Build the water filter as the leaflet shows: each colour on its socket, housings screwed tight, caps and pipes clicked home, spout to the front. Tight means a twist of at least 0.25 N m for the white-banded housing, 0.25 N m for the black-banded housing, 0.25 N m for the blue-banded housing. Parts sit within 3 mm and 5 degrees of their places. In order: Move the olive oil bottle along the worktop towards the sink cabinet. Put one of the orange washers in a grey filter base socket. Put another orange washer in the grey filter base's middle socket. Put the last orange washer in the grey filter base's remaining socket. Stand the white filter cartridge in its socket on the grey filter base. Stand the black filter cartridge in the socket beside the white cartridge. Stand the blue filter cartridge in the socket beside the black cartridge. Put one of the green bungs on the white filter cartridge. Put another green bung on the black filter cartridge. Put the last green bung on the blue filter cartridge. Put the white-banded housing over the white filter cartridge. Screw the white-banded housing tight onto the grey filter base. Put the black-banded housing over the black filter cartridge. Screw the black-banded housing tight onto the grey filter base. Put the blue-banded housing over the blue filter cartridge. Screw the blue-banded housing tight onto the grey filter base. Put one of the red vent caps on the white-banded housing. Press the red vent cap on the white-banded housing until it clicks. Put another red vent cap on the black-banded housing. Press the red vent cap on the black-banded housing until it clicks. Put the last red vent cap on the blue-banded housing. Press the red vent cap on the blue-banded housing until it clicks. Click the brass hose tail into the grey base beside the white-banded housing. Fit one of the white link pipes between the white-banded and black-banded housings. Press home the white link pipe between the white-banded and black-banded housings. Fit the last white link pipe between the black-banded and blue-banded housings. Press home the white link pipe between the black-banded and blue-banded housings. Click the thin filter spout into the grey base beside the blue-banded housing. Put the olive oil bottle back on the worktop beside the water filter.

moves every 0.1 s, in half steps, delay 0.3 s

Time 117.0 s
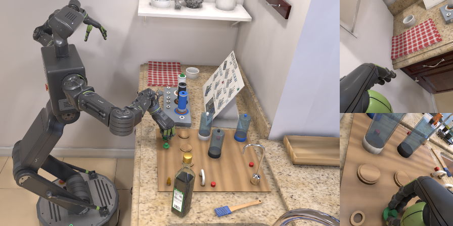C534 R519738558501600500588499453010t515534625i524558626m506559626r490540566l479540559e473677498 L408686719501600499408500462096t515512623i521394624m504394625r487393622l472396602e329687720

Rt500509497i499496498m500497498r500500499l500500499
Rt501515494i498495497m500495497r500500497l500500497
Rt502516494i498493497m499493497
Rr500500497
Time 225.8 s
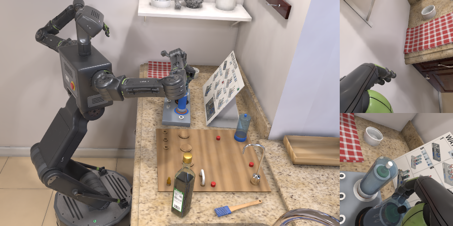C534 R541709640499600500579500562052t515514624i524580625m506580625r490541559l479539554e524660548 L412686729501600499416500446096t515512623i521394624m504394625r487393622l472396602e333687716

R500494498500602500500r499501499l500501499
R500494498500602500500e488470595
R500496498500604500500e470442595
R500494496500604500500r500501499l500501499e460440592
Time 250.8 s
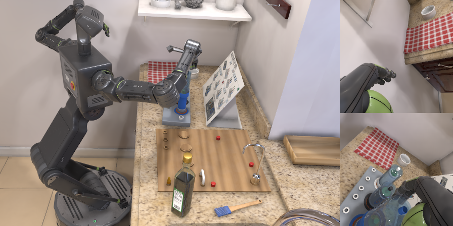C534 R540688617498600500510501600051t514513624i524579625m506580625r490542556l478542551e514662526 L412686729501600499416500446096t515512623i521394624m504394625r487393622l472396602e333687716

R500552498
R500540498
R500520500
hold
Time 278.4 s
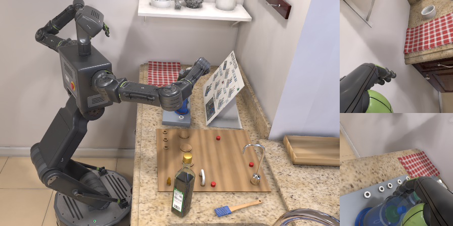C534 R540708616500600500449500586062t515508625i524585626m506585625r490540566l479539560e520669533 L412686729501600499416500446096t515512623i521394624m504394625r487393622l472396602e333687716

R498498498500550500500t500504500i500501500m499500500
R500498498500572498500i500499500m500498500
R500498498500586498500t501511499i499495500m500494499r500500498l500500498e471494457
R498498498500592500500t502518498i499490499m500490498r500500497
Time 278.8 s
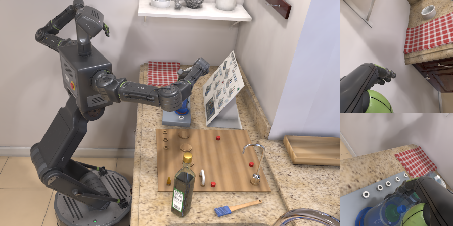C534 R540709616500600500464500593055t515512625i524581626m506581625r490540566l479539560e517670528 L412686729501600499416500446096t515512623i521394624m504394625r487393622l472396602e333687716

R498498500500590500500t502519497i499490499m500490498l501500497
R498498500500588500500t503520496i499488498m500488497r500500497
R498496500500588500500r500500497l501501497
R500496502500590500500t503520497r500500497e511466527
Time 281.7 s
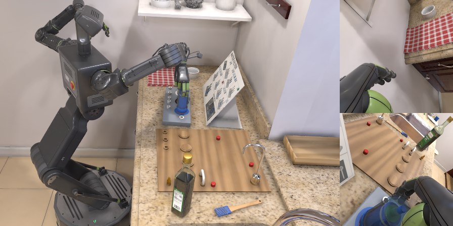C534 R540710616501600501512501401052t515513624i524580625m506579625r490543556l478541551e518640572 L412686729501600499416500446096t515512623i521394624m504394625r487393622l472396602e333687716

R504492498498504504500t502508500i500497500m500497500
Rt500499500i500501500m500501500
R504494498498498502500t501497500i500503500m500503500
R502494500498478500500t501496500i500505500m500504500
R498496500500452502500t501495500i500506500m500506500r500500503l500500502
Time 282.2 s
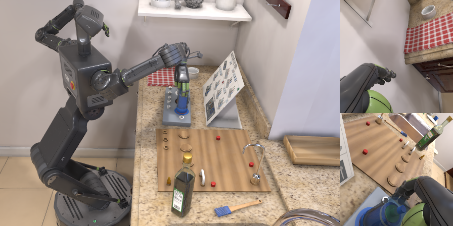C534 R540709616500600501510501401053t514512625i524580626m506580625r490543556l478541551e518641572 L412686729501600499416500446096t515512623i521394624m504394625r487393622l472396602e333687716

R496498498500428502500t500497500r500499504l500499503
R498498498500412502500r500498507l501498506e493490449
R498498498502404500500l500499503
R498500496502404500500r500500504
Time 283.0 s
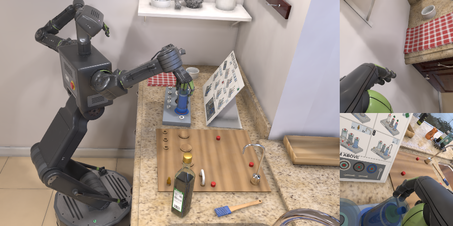C534 R540709616500600500588500453066t515506625i524587626m506587625r490541564l478540556e516641552 L412686729501600499416500446096t515512623i521394624m504394625r487393622l472396602e333686716

R500500498502402500500
R500500498502404500500l501500501e476556421
R500500496500410500500t500501500
R500500498500414500500
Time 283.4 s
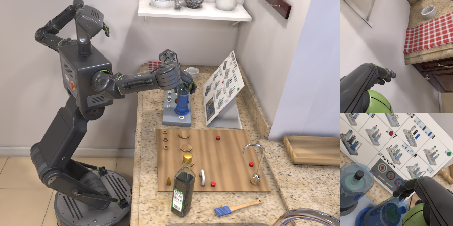C534 R540709616499600500597501525066t515506624i524587625m506587625r490541565l478540559e514654531 L412686729501600499416500446096t515512623i521394624m504394625r487393622l472396602e333686715

R500500500502414502500
R502500500502414502500
R502500498500414500500e513534505
R500500498500412498500e522534519
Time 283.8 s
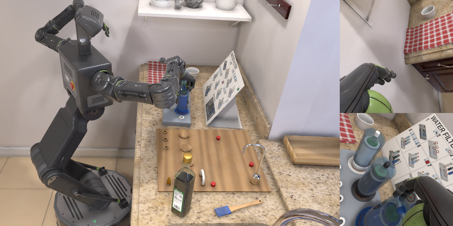C534 R540709616500600500560500580066t515507624i524587625m506587625r490541566l479540559e511663521 L412686729501600499416500446096t515512623i521394624m504394625r487393622l472396602e333687716

R500500498500412500500
R500498500502424500500
R500498500502446500500
R498500500500472500500
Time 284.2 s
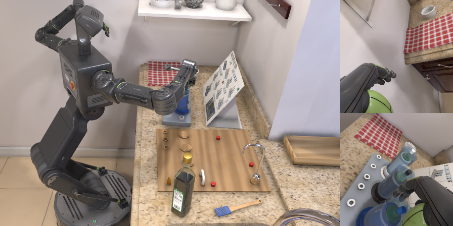C534 R540709616500600500507500600065t515507624i524587625m506587625r490541566l479540559e513668523 L412686729501600499416500446096t515512623i521394624m504394625r487393622l472396602e333687716

hold
hold
hold
R500498498
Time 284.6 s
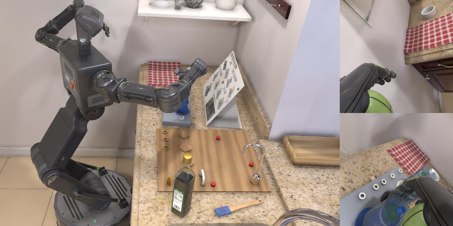C534 R540709616500600500466500594065t515507624i524587625m506587625r490541566l479540559e518669529 L412686729501600499416500446096t515512623i521394624m504394625r487393622l472396602e333687716

Rt500503500i500497500m500496500
R500500498t500505500i500495500m500495500
R502500496500502500500m500495500
R500500496500504500500t500504500i500495500m500495500
R500500498500508500500t500504500i500495500m500499500
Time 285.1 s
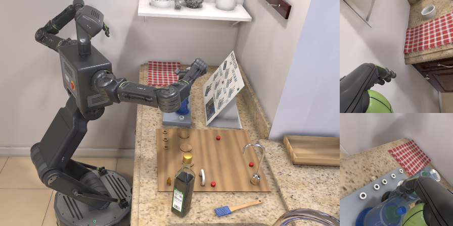C534 R540709616500600500466500594062t515508624i524585625m506585625r490541566l479540559e518669529 L412686729501600499416500446096t515512623i521394624m504394625r487393622l472396602e333687716

R500500498500526500500t500504500i500501500
R500500498500550500500t500504500i500498500m500497500
R500498498500570500500t501512499i499494500m500493499r500500498l500500498
R500498498500580498500t502519497i499489499m500489498r500500497
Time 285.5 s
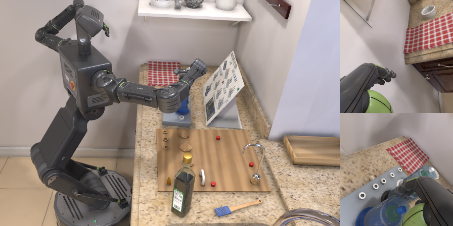C534 R541709616500600500475500597055t515512625i524582626m506582625r490541566l479540559e516669527 L412686729501600499416500446096t515512623i521394624m504394625r487393622l472396602e333687716

R500498498500584498500t502519497i499489499l500500497
R500498500500586500500t502520496i498487498m500488497r500500497e489482489
R500498500500586500500t502519497r500500497l501501498
R500496500500580500500t502520497l501501498
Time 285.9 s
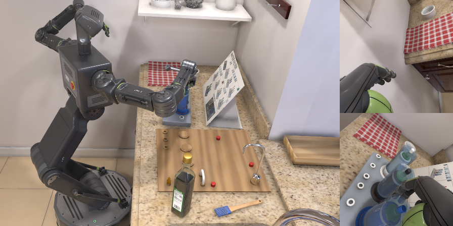C534 R541709616500600500532500595052t515514624i524581626m506581626r490541563l479540557e512669521 L412686729501600499416500446096t515512623i521394624m504394625r487393622l472396602e333687716

R500496500502572500500r500500497l500501498
R500496500502556500500
R500496500500542500500r500501497l500500498
R500496500500536500500
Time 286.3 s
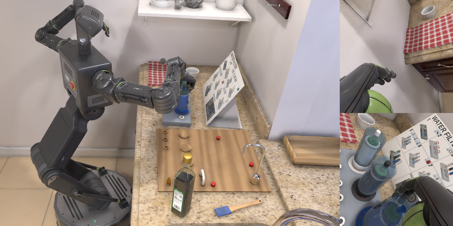C534 R541709616500600500579500561052t515514624i524581625m506580625r490541560l479541554e513665524 L412686729501600499416500446096t515512623i521394624m504394625r487393622l472396602e333686716

R500496500500536498500l500501498
R500496498500534498500i499489499m500490498r499501499e509480527
R500496498500534500500
R500496500500534500500
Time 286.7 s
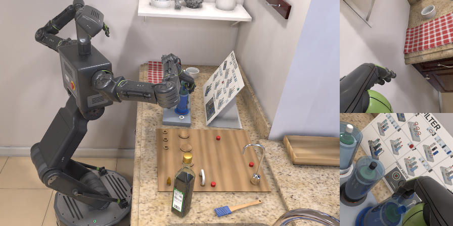C534 R541709616500600501594500535052t515513624i524580625m506580625r490541557l479541552e516662529 L412686729501600499416500446096t515512623i521394624m504394625r487393622l472396602e333686716

R502496500500534500500
R502496498500534500500
R500496498500534500500e506478533
R500496498498534500500
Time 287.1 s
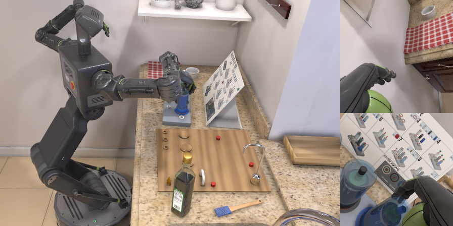C534 R541709616500600501599500510052t514513624i524580625m506580625r490542557l478542551e518658536 L412686729501600499416500446096t515512623i521394624m504394625r487393622l472396602e333687716

R500496498498534500500t505522497r500501499
R500496498500534498500
R500494498500534498500
R500494496500528500500t509522497
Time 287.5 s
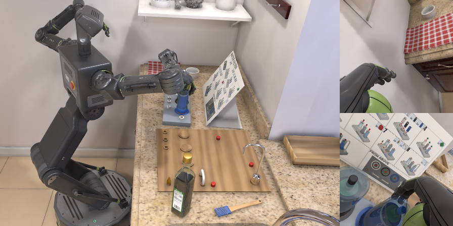C534 R541709616499600500599501485052t512513624i525580626m507580625r490542556l478542551e520654543 L412686729501600499416500446096t515512623i521394624m504394625r487393622l472396602e333687716

R500496498500518500500t511522497i497490499
R500496498500514500500t513522497
R500498498500498500500
Rt514522496
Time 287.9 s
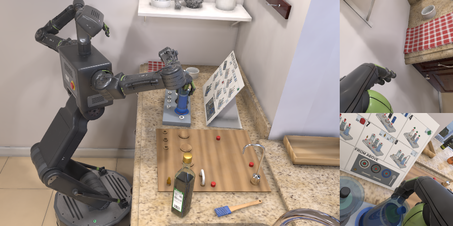C534 R541709616500600500594500467051t509513624i525579626m507580625r490543556l478542551e521653548 L412686729501600499416500446096t515512623i521394624m504394625r487393622l472396602e333687716

hold
hold
Rt514522496m498490497
Rt511518498i498492499m499492498
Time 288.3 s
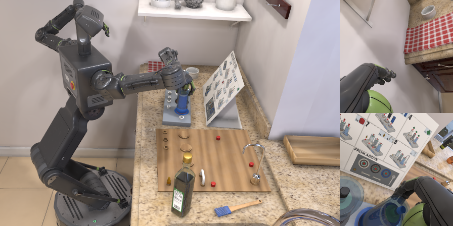C534 R540709616500600500595500469051t511513624i524579626m506579625r490543556l478542551e521653547 L412686729501600499416500446096t515512623i521394624m504394625r487393622l472396602e333687716

Rt504507500i499497500m500497500
Rt500499500i500501500m501501500
Rt500497500i500503500m500503500
Rt501496500i500505500m500505500
Rt503489500i500512500m500512500r500499502l500500502
Rt503491500i500509500m500509500r500498506l501498505
Rt503495500r500499504l500499503
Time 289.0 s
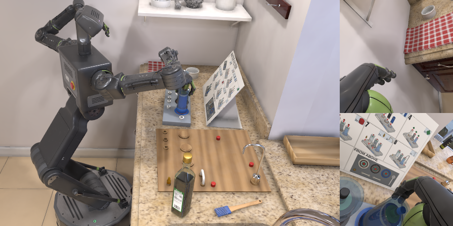C534 R541709616500600501595500468058t511510624i524582626m507583625r490543556l478542551e521653548 L412686729501600499416500446096t515512623i521394624m504394625r487393622l472396602e333687715

Rl501498505
Rr500498503
R498496498r500498504
R498476498l500500502
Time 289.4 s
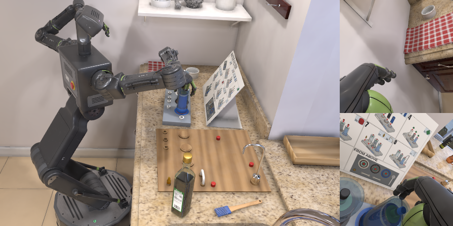C534 R541709616500600500595500467075t514502624i524591626m507591625r490541561l478540556e521653548 L412686729501600499416500446096t515512623i521394624m504394625r487393622l472396602e333687716

R500452498r500500502
R500442498
R500448498r500501501
R500468498r500501501
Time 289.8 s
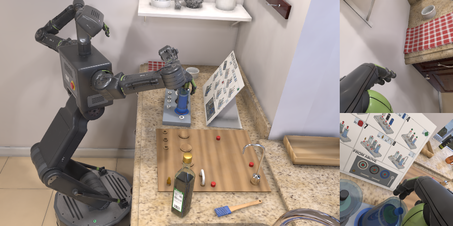C534 R541704616500600500595500467075t514502624i524591626m507592625r490539565l478539559e520651547 L412686729501600499416500446096t515512623i521394624m504394625r487393622l472396602e333687716

R500488498
hold
hold
hold
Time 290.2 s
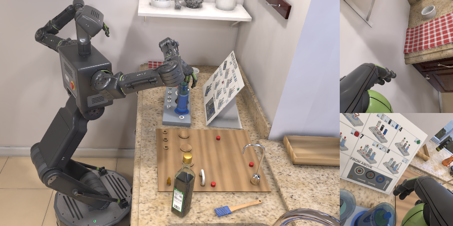C534 R540697616500600500595500468075t514502624i524591626m507592625r490540566l478539559e519649547 L412686729501600499416500446096t515512623i521394624m504394625r487393622l472396602e333687716

hold
hold
R500500496
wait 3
Ri499501500m499499500
Rt500497500i497504500m499490499
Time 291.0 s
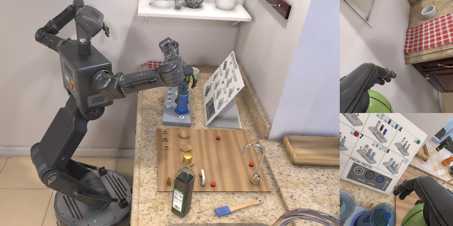C534 R541697616500600500595500468075t514502624i524591626m507592625r490540566l478539559e519649547 L412686729501600499416500446096t515512623i521394624m504394625r487393622l472396602e333687716

Rt501492500i495509500m498468485
Rt501489499i493511498m499456461
Rt501490499i494509498m501467455
Rm501486470
Rt500497499m501497489
Rm500499494
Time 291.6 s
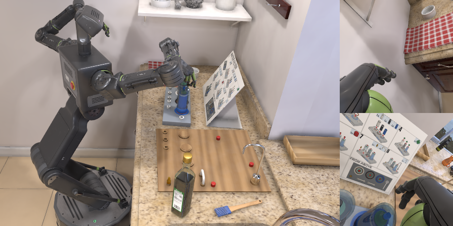C534 R541697616500600500595500468069t515492624i518602625m505550598r490540566l478539559e519649547 L412686729501600499416500446096t515512623i521394624m504394625r487393622l472396602e333687716

hold
Rm500500497
hold
hold
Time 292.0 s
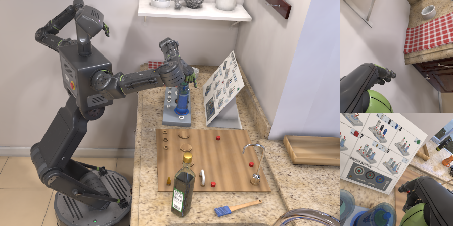C534 R541697616500600500595500468072t515488623i515606624m506544576r490540566l478539559e519649547 L412686729501600499416500446096t515512623i521394624m504394625r487393622l472396602e333687716

hold
R502490486t500514502i500486502
R505484472500502500500t500518502i500483502
R512494447t500516501i500485501e485510450
R520510426t500511500i500489500e482526428
R534530409t499512500i499489500e479548415
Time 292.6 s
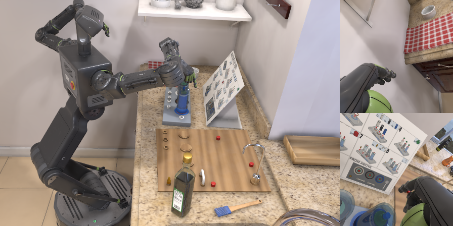C534 R541696614500600500595500467061t515495624i515597625m506544574r490540566l478539559e519649545 L412686729501600499416500446096t515512623i521394624m504394625r487393622l472396602e333687716

R547544400502502500500t499507500i499489500e473562413
R555554405t500505500i500496500e469564418
R560558412500502500500t500502500i500496500
R567562419t500502500
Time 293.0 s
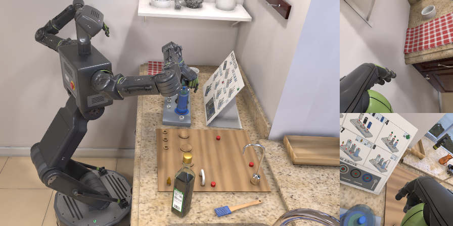C534 R547700598500600501594500467035t515512625i515581626m506544574r490540566l478539559e514659527 L412686729501600499416500446096t515512623i521394624m504394625r487393622l472396602e333687715

R570564427t500503500
R575566436500502498500i500496499
R581566442t501509499i501490499m500500498r500500499l501500499
R580564452t500502500i500501500m500500501r500500501l501500500
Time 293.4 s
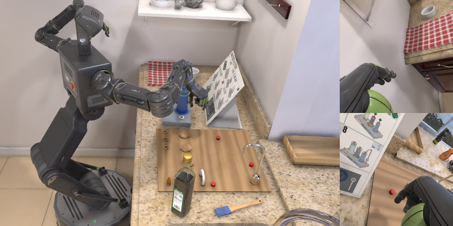C534 R561713579499600501594501465030t515515625i515576626m506544574r490540566l478539559e507671515 L412686729501600499416500446096t515512623i521394624m504394625r487393622l472396602e333687715

R574560464500502498500i500503500m500500501
R557548478m500500501r500500501
R537534492
R518516498t500499500
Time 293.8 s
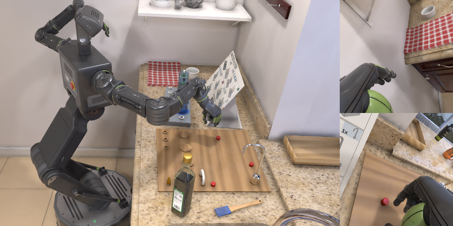C534 R578728567500600502593501464022t515521624i515572625m506543574r490540566l479539559e508675515 L412686729501600499416500446096t515512623i521394624m504394625r487393622l472396602e333687715

hold
hold
hold
R500498502
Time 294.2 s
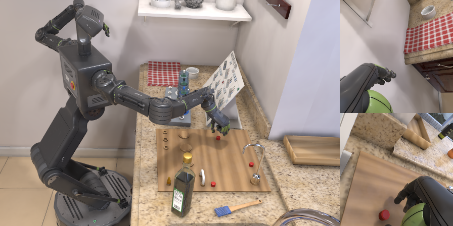C534 R585734564500600502593500464026t515519625i515575625m506543574r490540566l479539559e509675516 L412686729501600499416500446096t515512623i521394624m504394625r487393622l472396602e333687715

hold
R500508502t500506500i500496500
R502524504498500500500
R502532502i500496500
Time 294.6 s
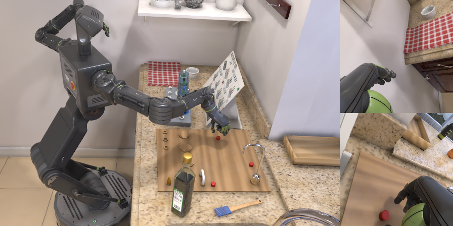C534 R585734565501600502593500464026t515518625i515575625m506543574r490540566l479539559e509675517 L412686729501600499416500446096t515512623i521394624m504394625r487393622l472396602e333687715

R502530502t500505500i500496500
R500522502t500504500i500496500
R498510500t500505500i500496500
Rt500505500i500496500
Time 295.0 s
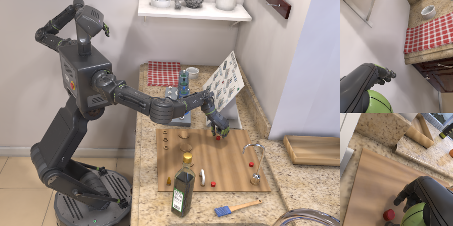C534 R585739565501600501593500464018t515524625i515571625m506543574r490540566l479539559e511676518 L412686729501600499416500446096t515512623i521394624m504394625r487393622l472396602e333687715

Rt500505500i500496500
Rt500504500i500496500
Rt500505500i500496500
Rt500501500i499500500
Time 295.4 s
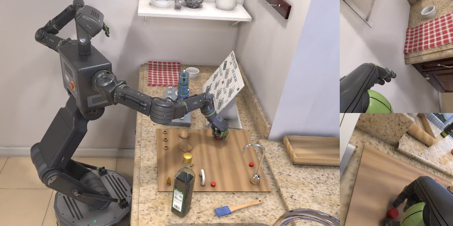C534 R585742565501600501593500464009t515531625i516566625m506543574r490540566l479539559e511676518 L412686729501600499416500446096t515512623i521394624m504394625r487393622l472396602e333687716

Rt500505498i500495498m500500499r500500499
Rt501510496i502489497m500500497r500500497l500500498
Rt501514495i502486496
Rm500500497r500500497l500500497
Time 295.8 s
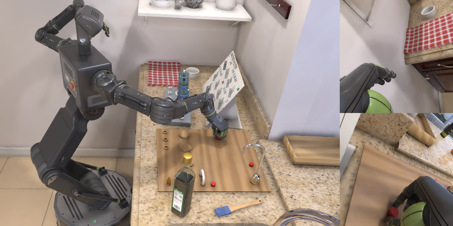C534 R585742565501600501593500464007t515533625i515565625m506543574r490540566l479539559e511676518 L412686729501600499416500446096t515512623i521394624m504394625r487393622l472396602e333687716

Rm500500497r500500497
Rm500500497r500500497l501501498
Rm500500497r500500497l501501498
hold
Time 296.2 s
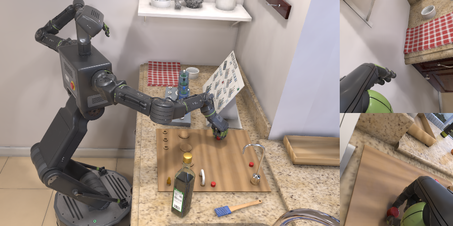C534 R585742565501600501593500464005t516534624i515563625m506544570r490540562l479540556e511676518 L412686729501600499416500446096t515512623i521394624m504394625r487393622l472396602e333687715

R500496502m500500497r500500497l500500498
hold
Rm500500497r500501497l500500498
hold
hold
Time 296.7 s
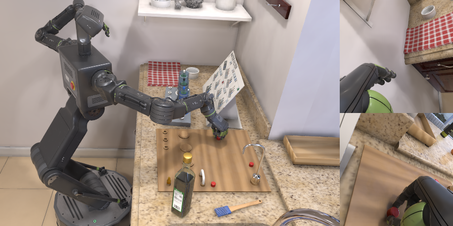C534 R585741565501600501593500464005t516534624i515563625m506544566r490540559l479540553e511676518 L412686729501600499416500446096t515512623i521394624m504394625r487393622l472396602e333687715

R496474504500498500500m500501498r499501499l500501499
R491446509500494500500e491488491
R475424523500490500500e491484491
R461410540500488500500t500512496r500502499e492478495
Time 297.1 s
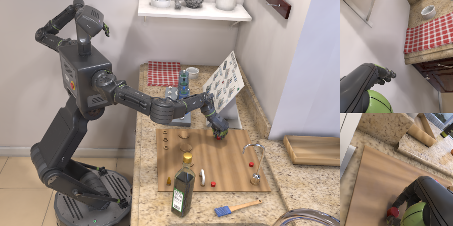C534 R585741566500600501593500464005t516534624i515563625m507544564r490541557l479541552e511676518 L412686729501600499416500446096t515512623i521394624m504394625r487393622l472396602e333687715

R450408557500488500500e500476504
R442414572500486502500
R439422582500484502500
R440430590500484500500
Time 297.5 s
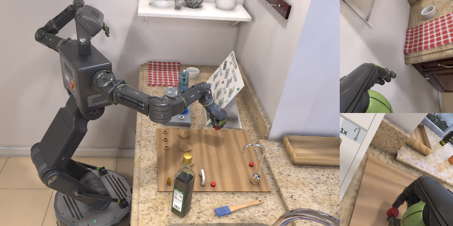C534 R579724572501600501596499471005t515534624i515563625m507545562r490542556l478541551e509672517 L412686729501600499416500446096t515512623i521394624m504394625r487393622l472396602e333687716

R441436596500486500500
R443444598500486502500e526448559
R447448603500484502500e523440567
R450454605500484502500
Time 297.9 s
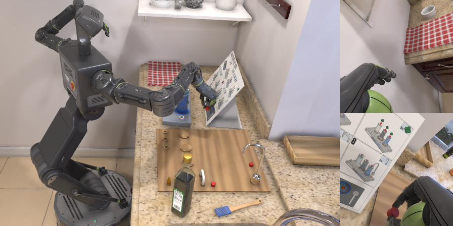C534 R566708590501600501598499482005t515534624i515563625m507545562r490543556l478541551e513664524 L412686729501600499416500446096t515512623i521394624m504394625r487393622l472396602e333687716

R452458609502486500500
R456464612502486500500
R461470616500484502500e513460598
R465474619500484500500e507462603
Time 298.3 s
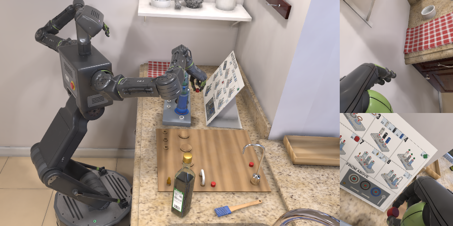C534 R554697613500600500600500494005t515534624i515563625m507545562r490543556l478541551e519653541 L412686729501600499416500446096t515512623i521394624m504394625r487393622l472396602e333686716

R469482619502486500500e503474605
R475490618502486500500e499484604
R483502603502486500500e496496592
R489514583502488500500e496504576
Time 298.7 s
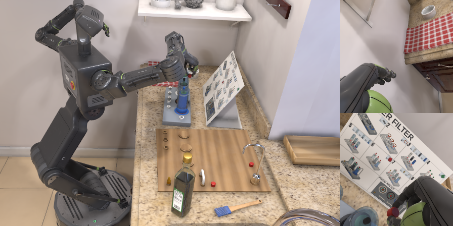C534 R545691639500600500600500505005t515534624i515563625m507545562r490543556l478541551e520645564 L412686729501600499416500446096t515512623i521394624m504394625r487393622l472396602e333686715

R494526554502492500500
R499528528502494498500
R501518508
hold
